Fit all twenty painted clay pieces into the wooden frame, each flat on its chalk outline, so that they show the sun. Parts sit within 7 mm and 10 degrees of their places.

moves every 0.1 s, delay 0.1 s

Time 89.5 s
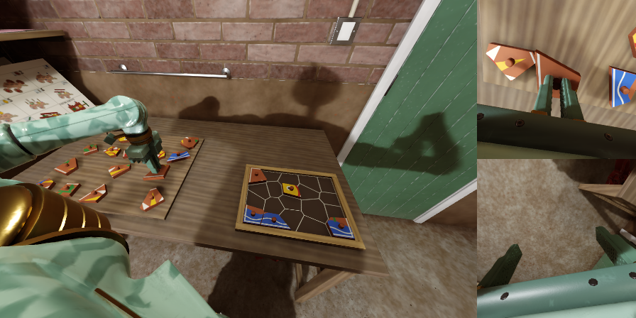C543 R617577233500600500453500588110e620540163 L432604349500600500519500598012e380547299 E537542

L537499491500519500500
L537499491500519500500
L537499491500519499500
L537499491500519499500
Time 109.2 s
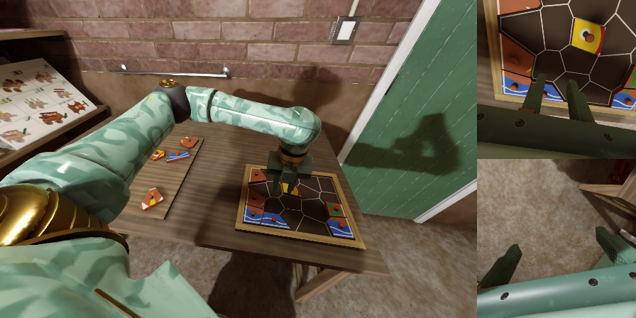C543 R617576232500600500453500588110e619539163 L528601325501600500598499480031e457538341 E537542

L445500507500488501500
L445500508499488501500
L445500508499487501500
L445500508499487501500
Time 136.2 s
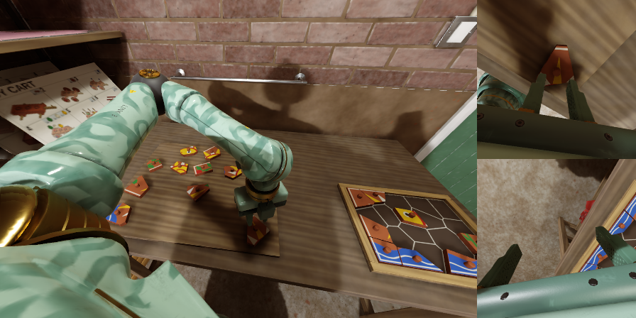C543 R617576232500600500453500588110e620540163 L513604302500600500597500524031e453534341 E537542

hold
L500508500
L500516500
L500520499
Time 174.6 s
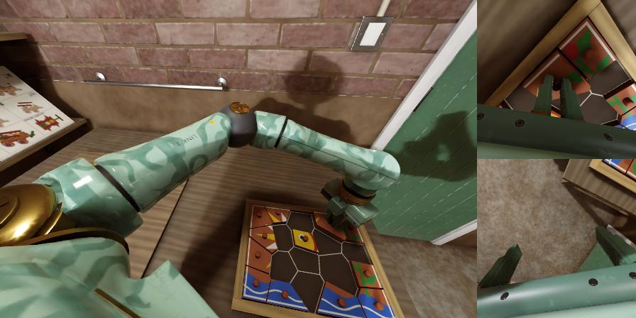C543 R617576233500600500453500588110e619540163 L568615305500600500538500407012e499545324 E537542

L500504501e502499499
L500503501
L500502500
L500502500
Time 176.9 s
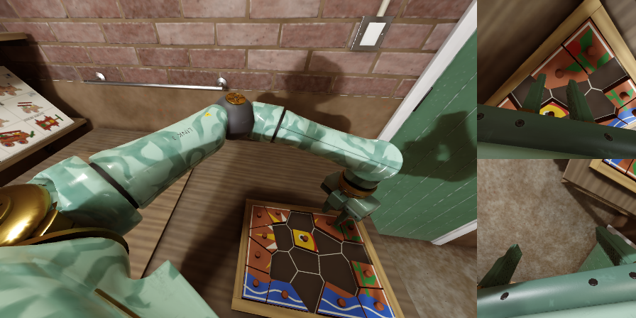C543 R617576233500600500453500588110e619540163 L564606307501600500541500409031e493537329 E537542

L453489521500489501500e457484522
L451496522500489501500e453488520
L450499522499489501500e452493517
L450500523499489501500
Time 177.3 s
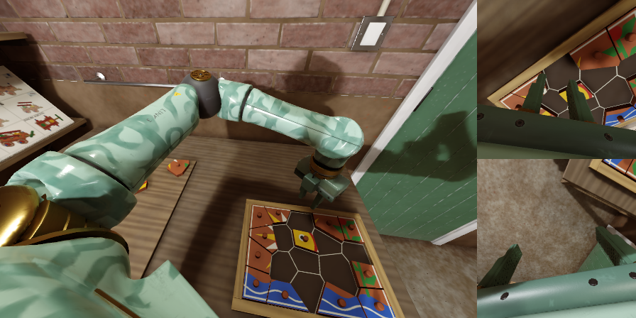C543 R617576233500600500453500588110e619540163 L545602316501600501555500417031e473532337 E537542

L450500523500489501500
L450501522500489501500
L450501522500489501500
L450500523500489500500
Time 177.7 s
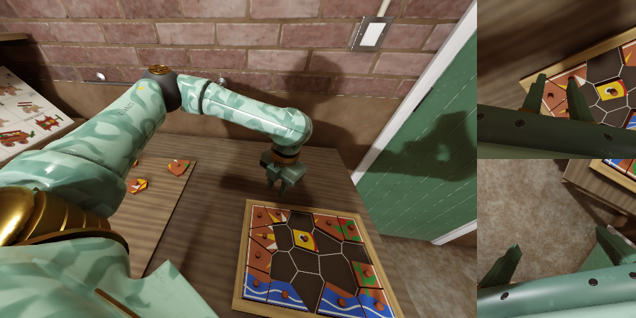C543 R617576233500600500453500588110e619540163 L524602326500600500568500427031e451532341 E537542

L450500523500489500500
L450501522499489501500
L450501522499489501500
L450500523500489501500e454504486
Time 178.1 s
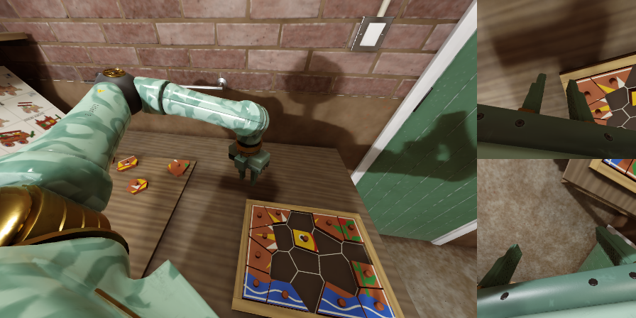C543 R617576233500600500453500588110e619540163 L503602337501600500579499439031e428534338 E537542

L450500523500489501500e455503483
L451500522500489501500
L451500522500489501500
L450500523500489500500
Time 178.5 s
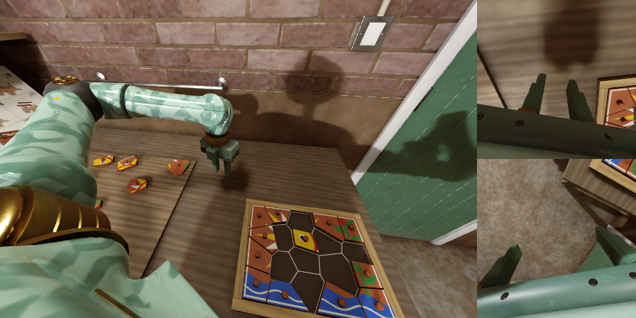C543 R617576232500600500453500588110e619540163 L482601347500600500588500453031e409537330 E537542

L450501523500489500500
L450501522500489501500
L451500523500489501500
L451500523501489501500
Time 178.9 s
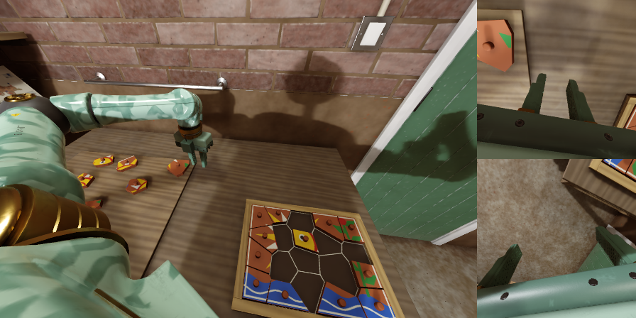C543 R617576232500600500453500588110e619540163 L461601357501600500595499468031e396541320 E537542

L454502521501489501500
L459504518500489501500
L469505514500490500500
L480507509500493500500
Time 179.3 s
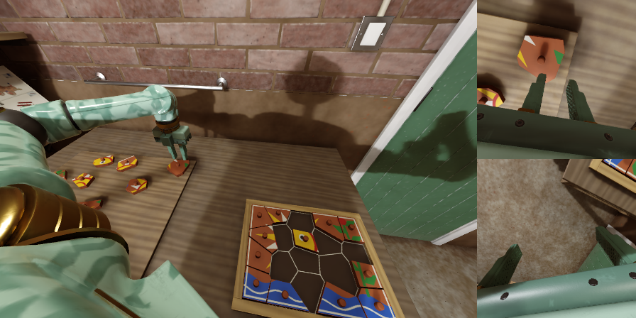C543 R617576232500600500453500588110e620540163 L442603366500600500599500484031e390543314 E537542

L490506505501496501500
L496503502501498501500
hold
hold
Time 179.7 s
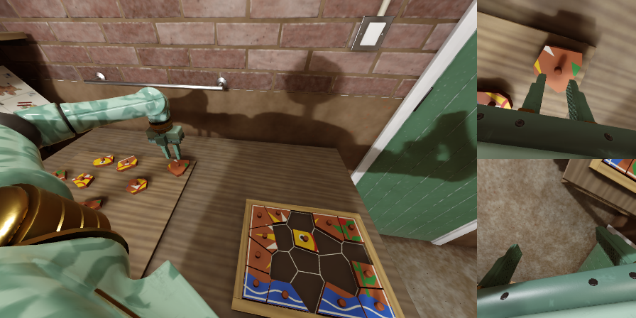C543 R617576232500600500453500588110e619540163 L438605368500600500599500490031e389544313 E537542

L500500499
L501507501
L502514502
L502517502
L501517501
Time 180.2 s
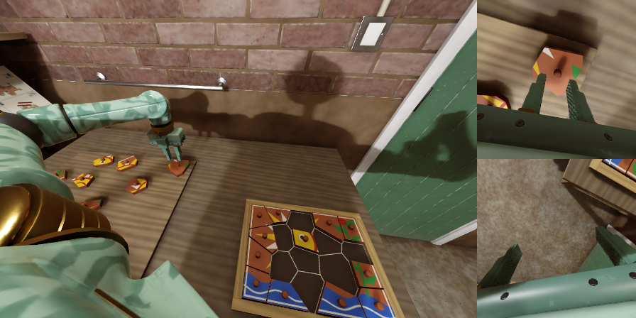C543 R617576232500600500453500588110e619540163 L439609368500600500599500490031e390544314 E537542

L500514500
L500509499
L500505499
L500503500
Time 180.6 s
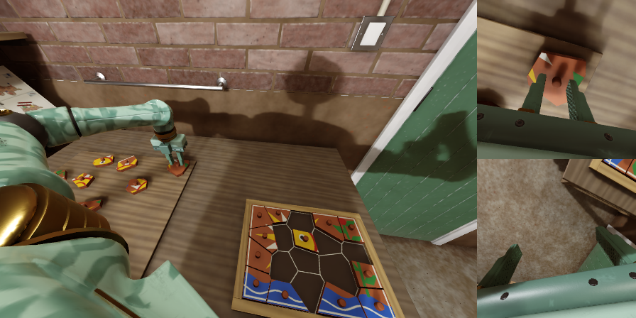C543 R617576232500600500453500588110e619540163 L439614368500600500599500490031e391544315 E537542

hold
hold
L500500499500500500469
hold
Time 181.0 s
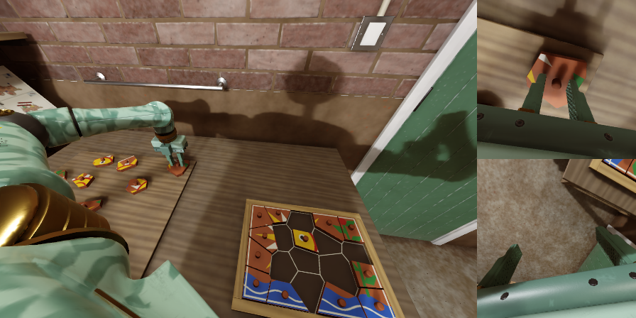C543 R617576232500600500453500588110e619540163 L439615368500600500599500489031e391544315 E537542

hold
hold
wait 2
L500490500
L502480498
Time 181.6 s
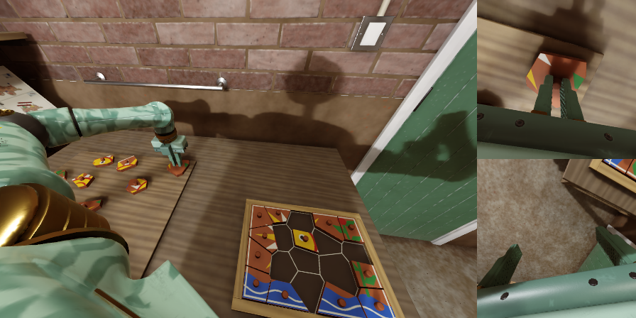C543 R617576232500600500453500588110e619540163 L439615368500600500599500489012e391544315 E537542

L511474491
L521473484500499500500
L533480476
L542489470499499500500
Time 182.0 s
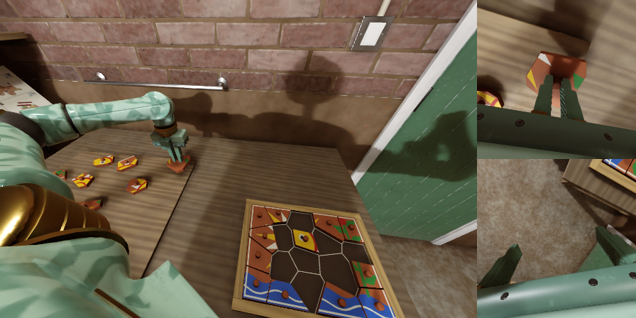C543 R617576232500600500453500588110e620540163 L445604364500600501600500491012e391543315 E537542

L545496467499499500500
L545498467499498500500e517493518
L545499467e521490521
L545499466e525487522
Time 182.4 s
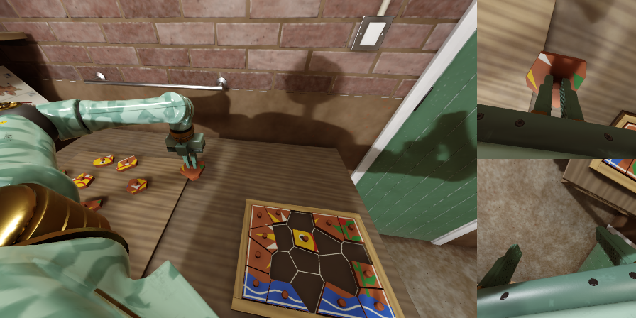C543 R617577233500600500453500588110e620540163 L464603350499600500600501493012e399541323 E537542

L545500466500499499500
L545499467499498499500
L545499467499498500500
L545499467
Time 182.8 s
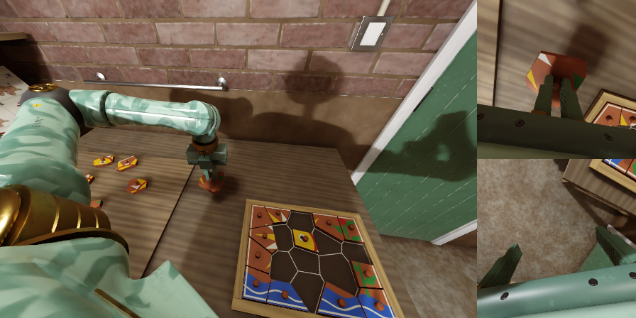C543 R617576233500600500453500588110e620540163 L483603335500600500600500495012e414535333 E537542

L545499466500499500500
L545499466500498499500
L546500467e557488512
L546500467499499499500
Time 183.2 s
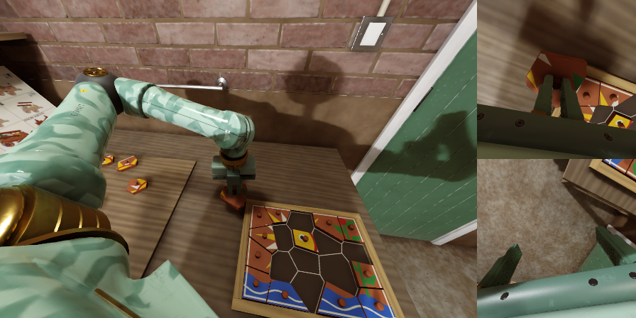C543 R617576233500600500453500588110e619540163 L503603320500600501600500497012e437530340 E537542

L545499467499499500500
L545499466500498500500
L546499466
L546499466500499499500
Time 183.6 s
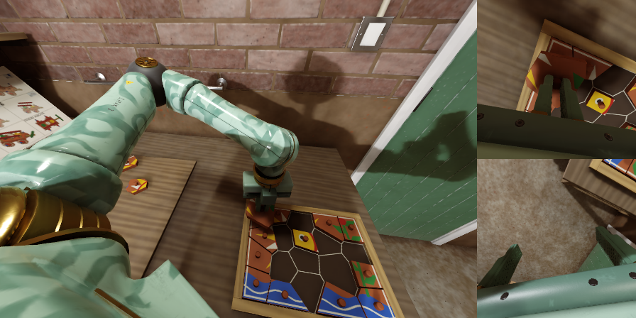C543 R617576233500600500453500588110e619540163 L522603306499600501600501499012e464527339 E537542

L545499467
L545499467499498499500
L546500466
L545501467500499499500
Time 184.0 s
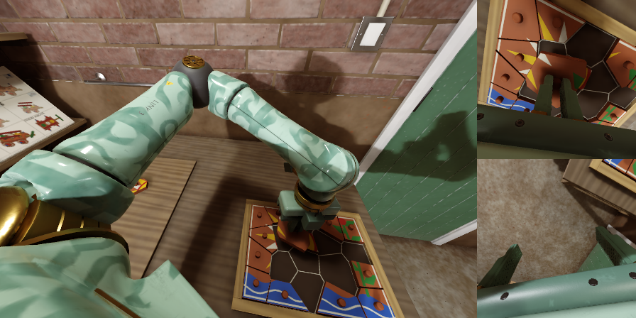C543 R617576233500600500453500588110e619540163 L541603292499600500600501501012e487527331 E537542

L541503470500499499500
L535506475500498499500
L526511481500498499500
L519513487
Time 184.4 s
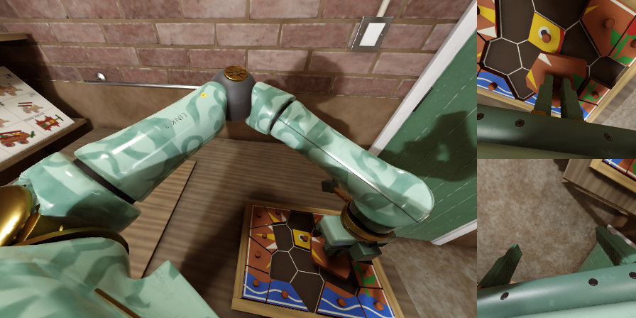C543 R617576233500600500453500588110e619540163 L557605280499600500600501503012e502530321 E537542

L511513492500499499500
L505510496
L501506499
L500503500
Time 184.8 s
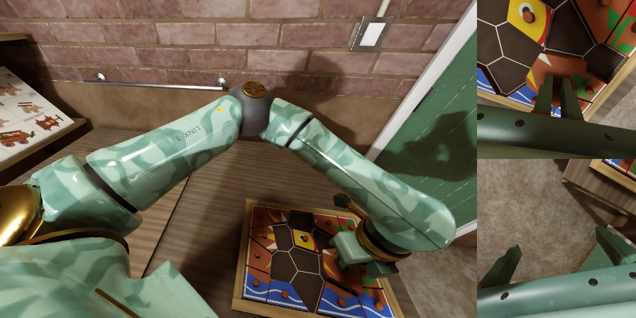C543 R617576233500600500453500588110e619540163 L561611277500600500600500504012e505534318 E537542

hold
hold
hold
L499500500
L500502500
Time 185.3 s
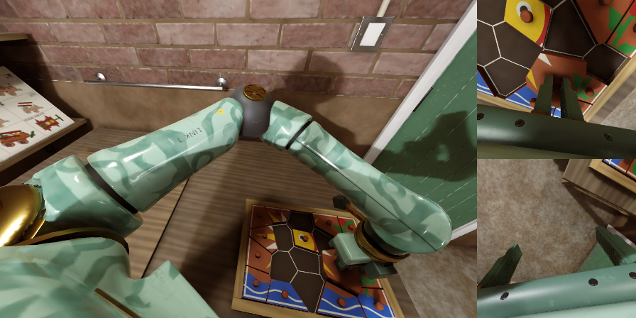C543 R617576233500600500453500588110e619540163 L561611277500600500600500504012e505534318 E537542

L500503500
L500503500
L500503500
L500504499
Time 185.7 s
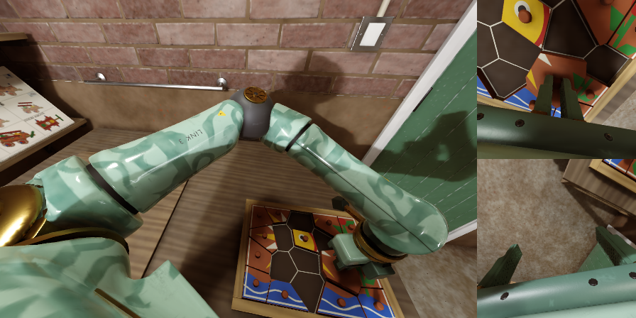C543 R617576233500600500453500588110e619540163 L561613277500600500600500504012e505535318 E537542

L500505499
L500505499
L500504499
L500503499
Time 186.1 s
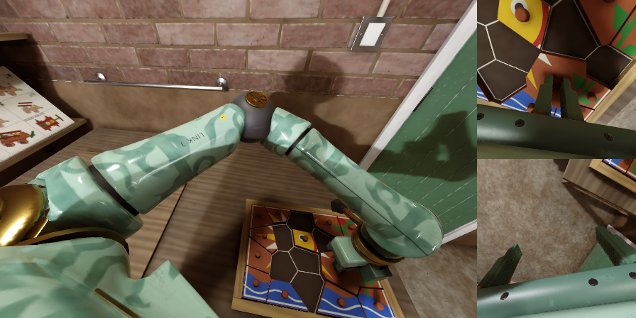C543 R617576233500600500453500588110e619540163 L562616276500600500600500504012e506537318 E537542

L500503499
L500502499
L500502499
L500502499
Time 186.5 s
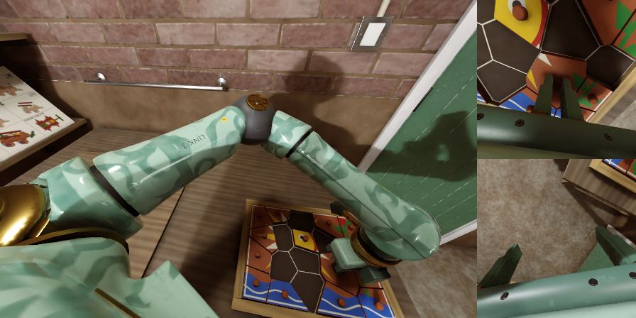C543 R617576233500600500453500588110e619540163 L562617276500600500600500504012e506538318 E537542

L500499500
hold
hold
L499499499
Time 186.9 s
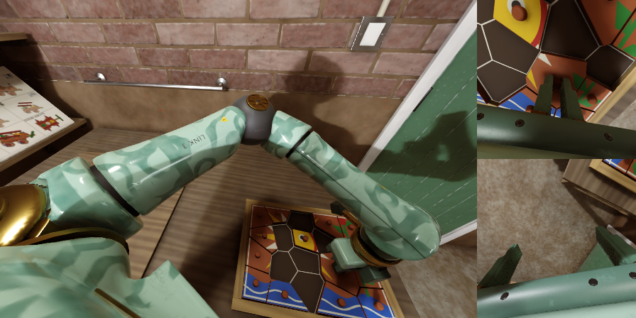C543 R617576233500600500453500588110e619540163 L562617276500600500600500504012e506538318 E537542

hold
hold
L500499500500500500519
hold
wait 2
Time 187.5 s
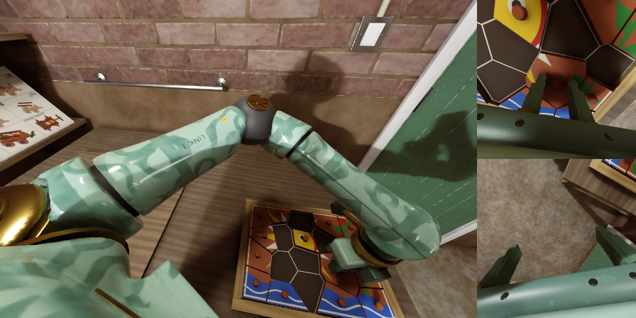C543 R617576233500600500453500588110e619540163 L562617276500600500600500504031e506538318 E537542

L499497500
L499488500
L497479501500499500500
L491471505500498500500
